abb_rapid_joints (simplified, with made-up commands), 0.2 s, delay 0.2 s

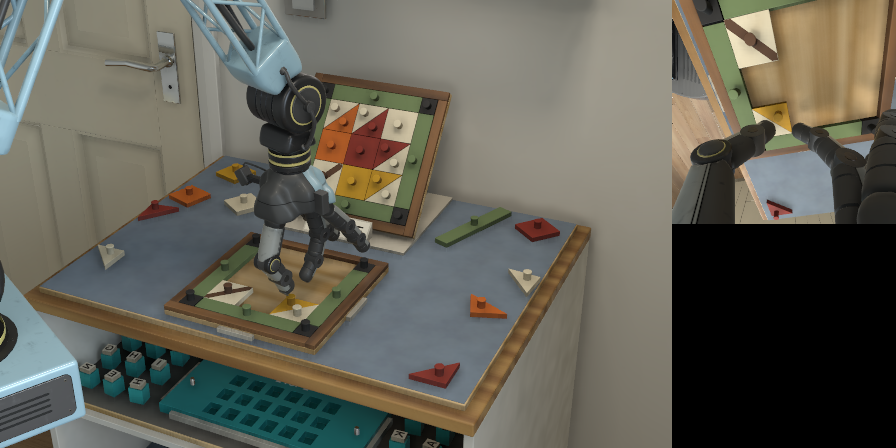R joints 0 22 5 127 -4 31 -7, 565 37 81, 1 0 -100, 97 26 1, 20, tips 0 -23 176, 30 118 163, 0 20 178, -30 118 163. Torso joints 483. Base. Camera -130 -1101 864, 49 73 -47, 82 -57 -2
MoveAbsJ [-0.3,22.2,4.6,126.7,-3.8,30.6,-7.1], v10, fine, tool0;
g_MoveTo 19.8;
Set_thumb [0.0,-22.9,175.8];
Set_index [30.3,117.8,163.1];
Set_middle [0.0,20.2,178.2];
Set_ring [-30.3,118.0,162.6];
Set_torso [482.9];
Set_base [0.0,0.0,0.0];

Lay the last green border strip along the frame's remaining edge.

MoveAbsJ [-4.5,28.8,-1.7,114.2,-0.5,36.8,9.8], v300, fine, tool0;
g_MoveTo 19.7;
Set_thumb [0.0,-22.7,175.7];
Set_index [30.3,124.9,157.3];
Set_middle [0.0,21.0,178.2];
Set_ring [-30.3,123.9,157.7];
